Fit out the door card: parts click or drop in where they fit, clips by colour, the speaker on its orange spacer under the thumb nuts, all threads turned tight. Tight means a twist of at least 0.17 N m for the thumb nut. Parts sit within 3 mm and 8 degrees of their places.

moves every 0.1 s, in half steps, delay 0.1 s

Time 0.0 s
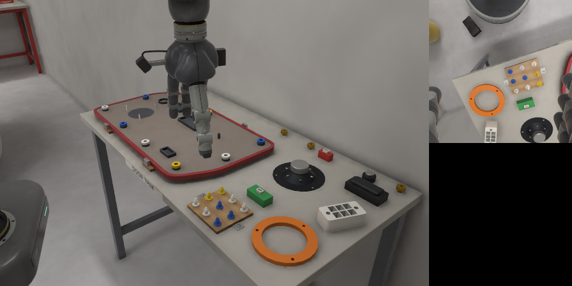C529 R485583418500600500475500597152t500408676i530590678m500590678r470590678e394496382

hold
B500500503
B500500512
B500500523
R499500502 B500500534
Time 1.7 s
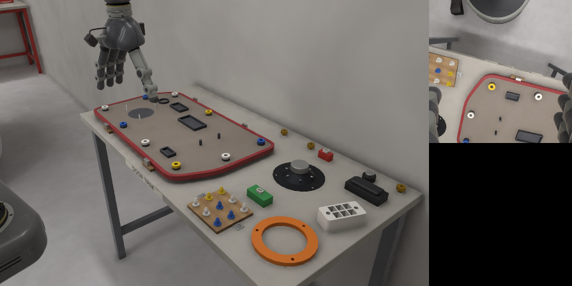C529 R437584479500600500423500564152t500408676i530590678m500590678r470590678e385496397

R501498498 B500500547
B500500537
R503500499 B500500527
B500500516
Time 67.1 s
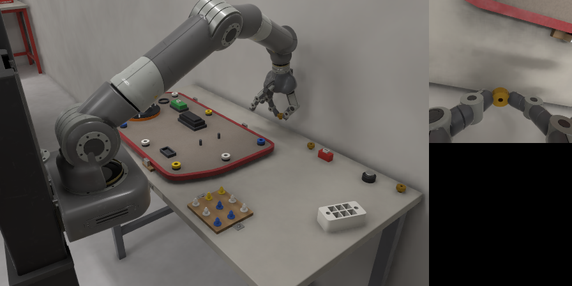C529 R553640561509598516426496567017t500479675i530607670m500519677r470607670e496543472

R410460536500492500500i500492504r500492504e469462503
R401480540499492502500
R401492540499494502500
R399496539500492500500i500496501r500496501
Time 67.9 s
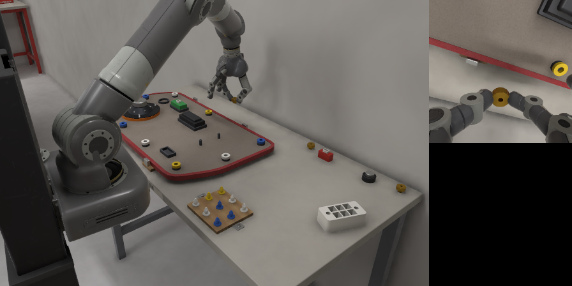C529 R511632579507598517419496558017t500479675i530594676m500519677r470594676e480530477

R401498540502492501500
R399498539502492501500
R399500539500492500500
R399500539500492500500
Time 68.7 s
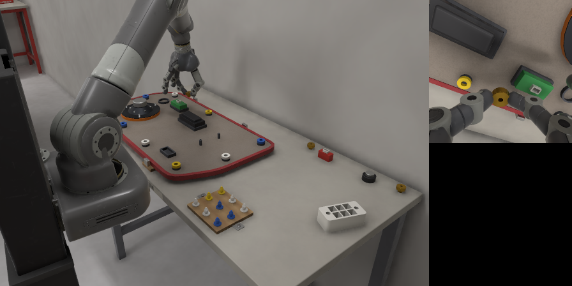C529 R465632597505598518412496548017t500479675i530594676m500519677r470594676e464530491

R400502538500492500500
R401508540500492500500
R405514538502492501500
R419526532502492501500
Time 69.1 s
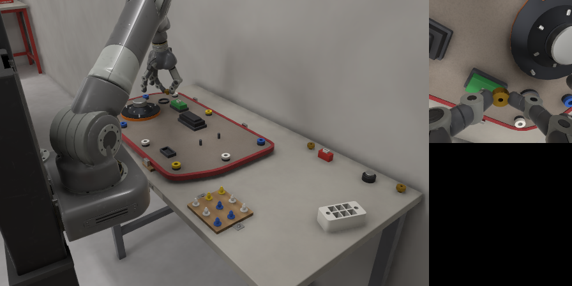C529 R443634606504598518410496543017t500479675i530594676m500519677r470594676e454534499

R438534524
R462536515500498500500
R483532506
R495518501502498501500
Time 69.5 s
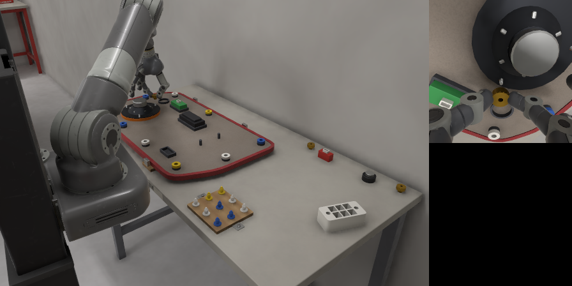C529 R431641611504598518408496540017t500479675i530594676m500519677r470594676e447541506

hold
hold
hold
hold
R503504499e509506500
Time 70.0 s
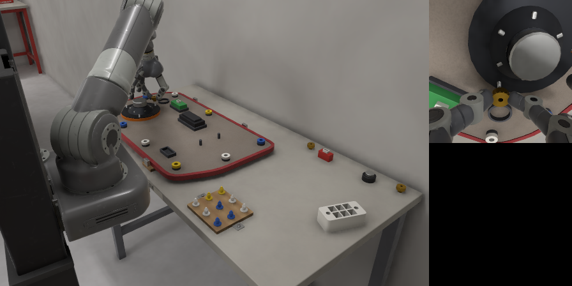C529 R431643611503598518408496539017t500479675i530594676m500519677r470594676e447542507

R503508499501500503500
R503512499
R500512500
R498512499
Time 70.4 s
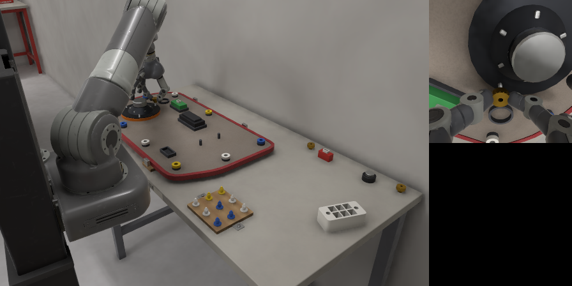C529 R431644611502598519408495539017t500479675i530594676m500519677r470594676e449543507

R500510500
R501506498
R501504498
R500502500
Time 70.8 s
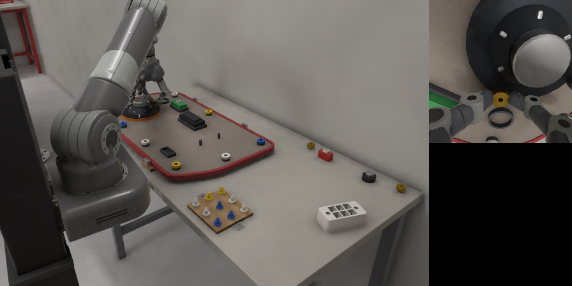C529 R431647611502598518408495539017t500479675i530594676m500519677r470594676e449544507

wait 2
R500498500t500509497m500486495
Rt500499500m500499500
Rt500498500m500501500
R500498500t500497500m500502500
R502496501496500500500m500503500
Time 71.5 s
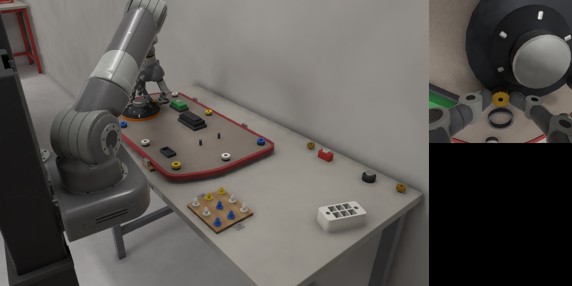C529 R431647611502598519408494539021t500477675i530594676m500521678r470594676e449544508

R502492501492500502500t500498500i500502499r500502499
R500492500490500506500i500504498r500504498
R502490501488500505500i500513493m500501500r500513493
R501486503484500504500t500499500i500516491m500501500r500516491
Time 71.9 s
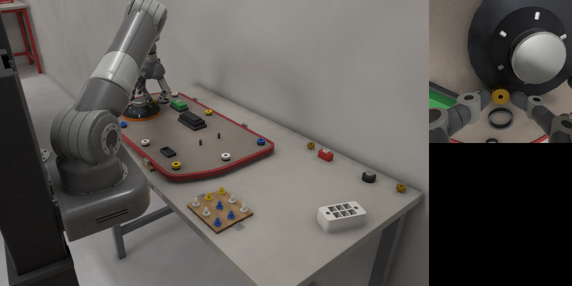C529 R431645611500599512408495539026t500475675i530597675m500524678r470597675e449546509

R501484503480500507500t500499500i500520488r500520488
R502484504479500509500t500499500m500501500
R503484502482500508500t500499500i500509494r500510493
R499490502488498505500i500507494r500508494
